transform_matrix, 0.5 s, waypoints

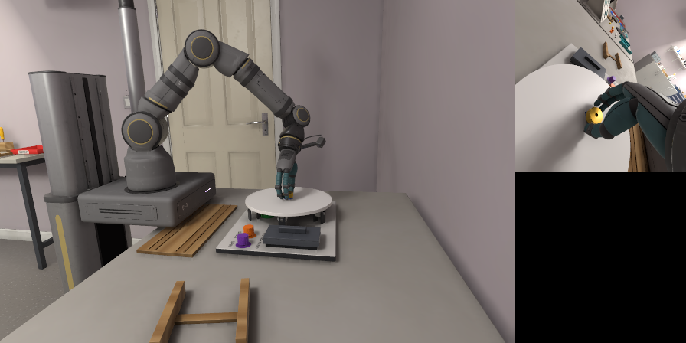R 437 42 73, 0 -1 -100, -24 -97 1, 34, tips 13 15 104, 20 62 105, 5 62 105. Base. Camera 570 -766 319, -25 94 -22, 97 25 -5
matrix: 0.971 -0.237 0.004 0.437 -0.237 -0.971 -0.007 0.042 0.005 0.006 -1.000 0.073; gripper: 0.034; thumb: 0.013 0.015 0.104; index: 0.020 0.062 0.105; middle: 0.005 0.062 0.105
base: 0.000 0.000 0.000

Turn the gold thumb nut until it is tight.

matrix: 0.673 0.740 0.009 0.438 0.740 -0.673 -0.002 0.042 0.005 0.008 -1.000 0.074; thumb: 0.013 0.016 0.105
